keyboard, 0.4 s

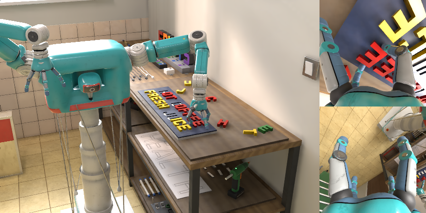R -470 521 1410, 0 100 0, 94 0 35, 126, tips 0 -73 123, 72 0 123, 0 72 123, -72 0 123. L 177 801 1639, -1 100 0, -94 -1 -34, 57, tips 0 35 124, 98 0 106, 0 -36 123, -98 0 106. Base. Camera 844, -1 40 92, 100 2 0

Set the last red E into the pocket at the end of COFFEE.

L> r8 w1 z10 thumb 0 7 0 middle 0 -6 0
